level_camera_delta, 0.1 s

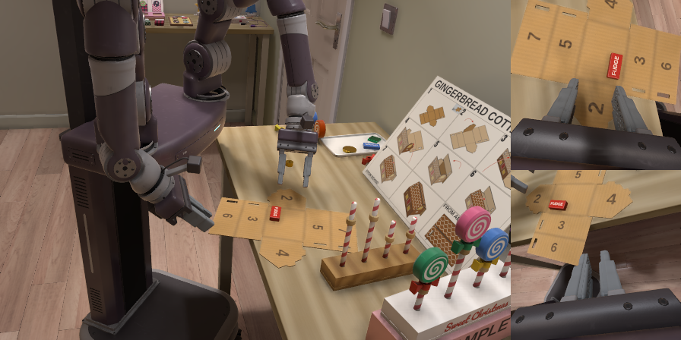R -69 552 777, 62 73 28, 26 14 -95, 16. L 127 568 979, -6 83 -56, -99 0 11, 50. Base. Camera 633, 3 48 87, 100 -6 0

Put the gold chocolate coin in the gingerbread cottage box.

R500500500500500500500 L536500553502497500500 B500500500
